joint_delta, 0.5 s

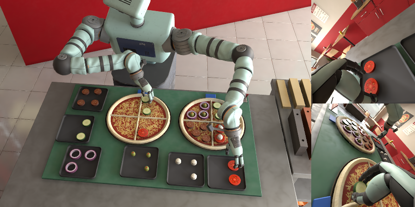R joints 109 30 -76 126 82 -86 97, 370 110 51, 0 0 -100, 60 80 0, 30, tips 13 17 104, 18 58 105, 3 62 106. L joints 105 93 -97 84 92 -64 77, 625 524 64, 0 -1 -100, -81 -59 1, 52, tips 13 -7 104, 18 -72 105, 4 -72 105. Torso joints 113. Base. Camera 1321 387 1140, -64 -16 -75, -23 97 -1

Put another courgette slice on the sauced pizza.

R485480484498470498517485t500503500i500500500m500497499 L484488498467493516497501t500500500i500500500m500500500 B500500500
